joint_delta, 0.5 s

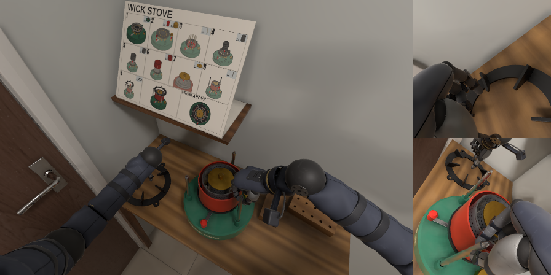R joints 37 36 -55 123 51 -72 4, 409 -39 239, 0 0 -100, 45 89 0, 0, tips 16 38 124, 16 59 126, 7 44 63, -10 43 56, -22 41 51. L joints 20 25 -26 81 -7 -91 91, 535 356 70, 0 0 -100, -31 -95 0, 41, tips 15 -8 125, 15 -86 126, 6 -44 74, -10 -40 66, -21 -39 60. Torso joints 828. Base. Camera 129 14 771, 68 12 -72, 18 -98 0

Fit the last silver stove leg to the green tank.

R489501494492489514493500t502515495i503486495m500500500r500500500l500500500 L500500500500500500500501t500500500i500500500m500500499r500500500l500500500 B500500500
